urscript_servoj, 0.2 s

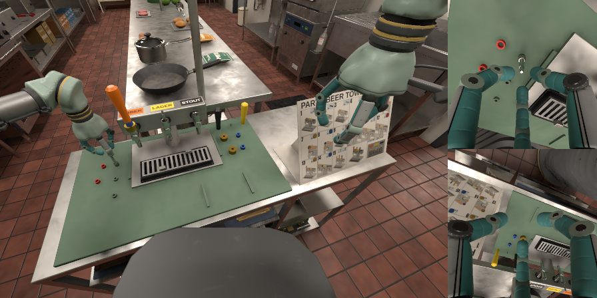R joints 131 49 -102 118 -97 117 108, 376 -228 1145, 0 0 -100, -17 99 0, 45, tips 0 -31 146, 26 16 146, -26 15 146. L joints 92 57 -100 82 -118 98 -16, 531 418 899, 0 0 -100, 98 -20 0, 25, tips 0 20 146, 18 -10 146, -17 -10 146. Torso joints 350. Base. Head 0 48. Camera 105 1 1383, 67 0 -74, 0 -100 0
servoj([2.2902, 0.8545, -1.7827, 2.0526, -1.6894, 2.0410, 1.8874]) # right
rq_move(175) # right
set_thumb([0.000, -0.031, 0.146]) # right
set_index([0.026, 0.016, 0.146]) # right
set_middle([-0.026, 0.015, 0.146]) # right
servoj([1.6063, 0.9910, -1.7518, 1.4329, -2.0560, 1.7067, -0.2868]) # left
rq_move(211) # left
set_thumb([0.000, 0.020, 0.146]) # left
set_index([0.018, -0.010, 0.146]) # left
set_middle([-0.017, -0.010, 0.146]) # left
set_torso([0.350])
set_base([0.000, 0.000, 0.0000])
set_head([0.0013, 0.8362])

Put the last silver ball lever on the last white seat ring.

set_thumb([0.000, -0.030, 0.146]) # right
servoj([1.5549, 0.9879, -1.7441, 1.4243, -2.0556, 1.6551, -0.2658]) # left
set_middle([-0.018, -0.010, 0.146]) # left
set_base([0.000, 0.000, -0.0002])
